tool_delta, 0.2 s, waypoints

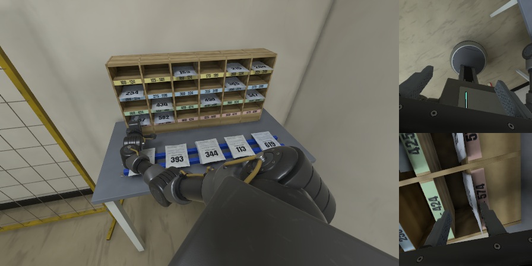R -338 525 739, -21 13 97, 2 99 -13, 51. L -274 112 -47, 0 100 0, 55 0 83, 110. Base. Head -57 39. Camera 1401, 0 63 78, 100 0 0

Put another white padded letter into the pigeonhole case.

R501499479500499500466 B500500500
